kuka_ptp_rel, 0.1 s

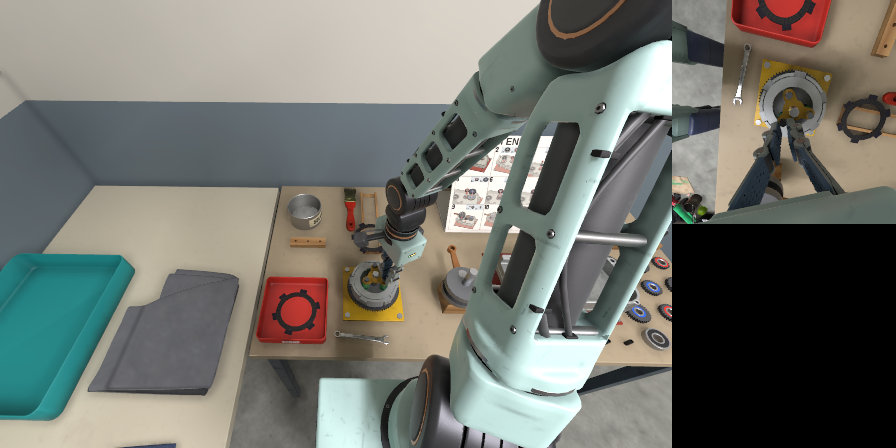R joints 17 24 22 136 -23 23 -92, 356 15 121, -1 0 -100, 89 45 -1, 12. Torso joints 402. Base. Camera -4 136 753, 63 1 -77, 2 -100 0

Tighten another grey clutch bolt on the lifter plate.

PTP_REL {A1 -2.30, A2 -0.49, A3 -2.61, A4 0.35, A5 2.80, A6 -0.59, A7 8.08}
GRIP(7.2)
